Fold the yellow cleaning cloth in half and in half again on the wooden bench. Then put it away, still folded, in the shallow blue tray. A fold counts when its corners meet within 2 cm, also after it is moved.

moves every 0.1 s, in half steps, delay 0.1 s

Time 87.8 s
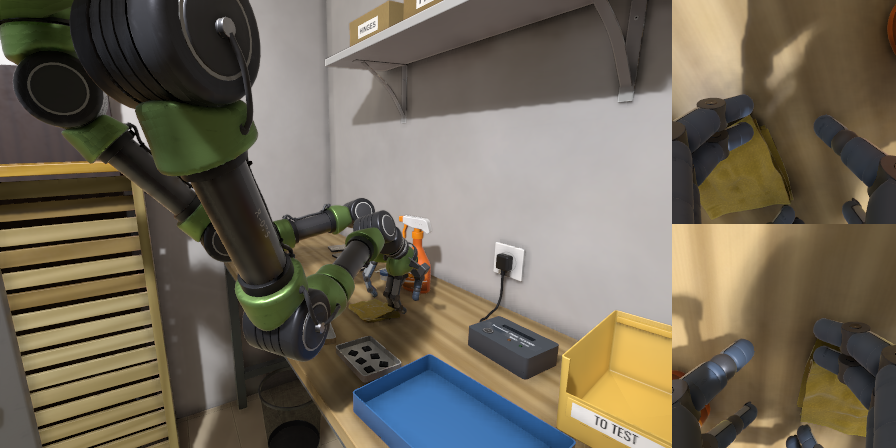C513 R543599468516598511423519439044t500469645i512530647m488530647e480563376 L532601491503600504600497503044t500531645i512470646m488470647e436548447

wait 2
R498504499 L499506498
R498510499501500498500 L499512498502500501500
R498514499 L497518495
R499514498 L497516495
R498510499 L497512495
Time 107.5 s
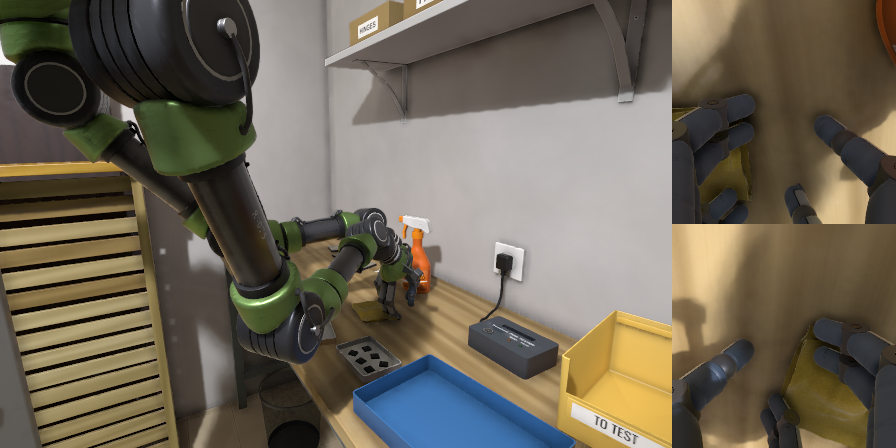C513 R540603467518598508423519439044t500469645i512530647m488530647e478563375 L539604487506600505598493518044t500531645i512470647m488470647e440546445

R494470498499508502500 L484460510m500500499
R488458498498514506500 L469450520m500501500
R482448497497520510500 L452444533498502501500m500501500
R471448498496528513500 L437444548493504502500
R459458498495534515500 L429448560489508503500
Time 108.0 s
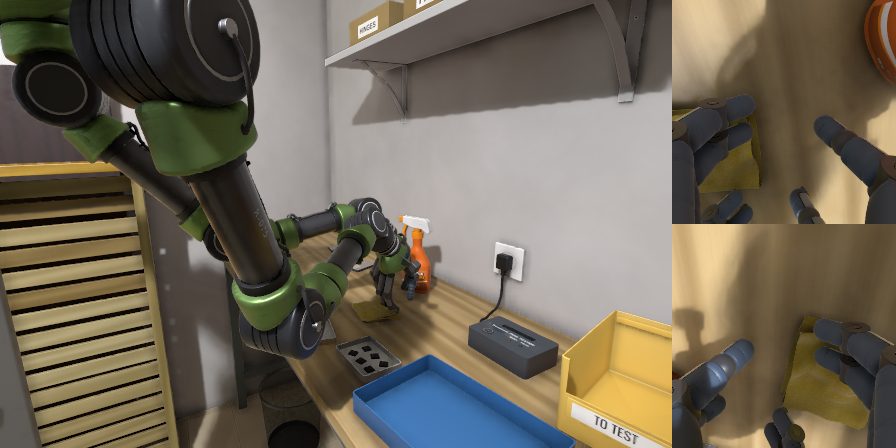C513 R538597467516599507419517444044t500469645i512530647m488530647e479562377 L536597490506600505598493518044t500531645i512470647m488469647e437548445

R449468497495538517500 L425456567484512504500
R444476498495540517500 L424460571482514503500
R446478498497538518500 L429464566482514503500
R453482498497532516500 L439470557485512502500
R465486498496524511500 L456476541489508503500
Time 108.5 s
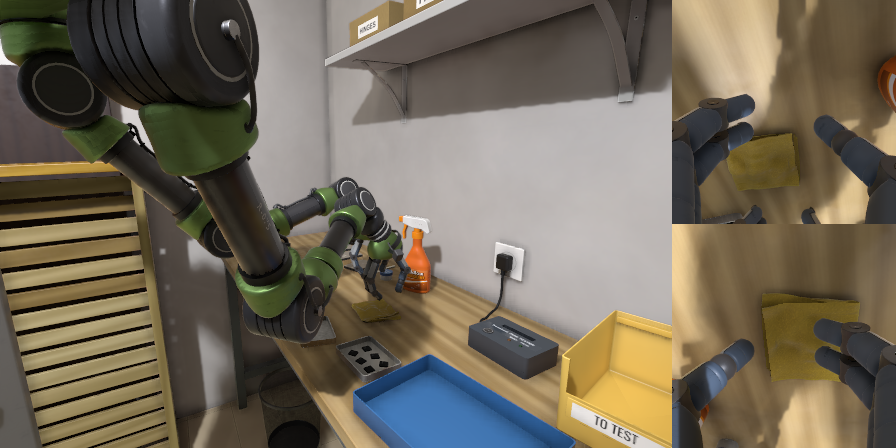C513 R529590467505600501406505466044t500469645i512530647m488530647e479560383 L521588503504600495599497511044t500531645i512470647m488470647e432548454

R480492496 L475486521
L489492507
hold
hold
hold
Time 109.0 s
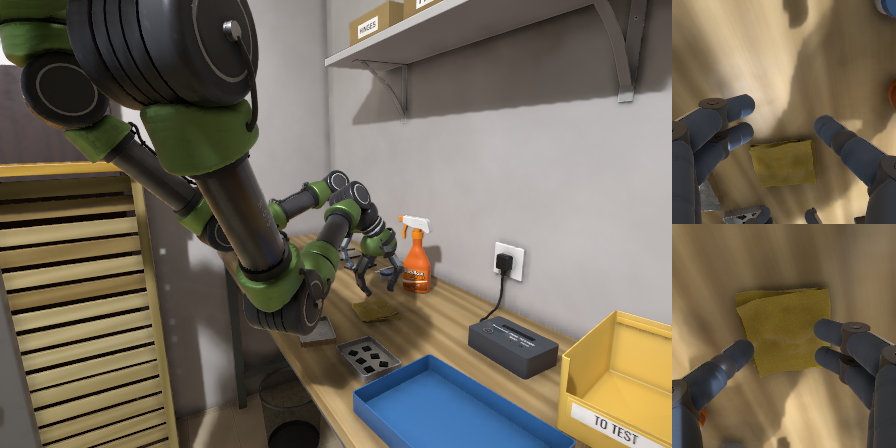C513 R524589467500600500403500476044t500469645i512530647m488530647e478559385 L516585508503599490600498507044t500531645i512470647m488470647e431546458

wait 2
R498510506
R496522513502498501500
R491540522
R490552526 L498498499
R490556524
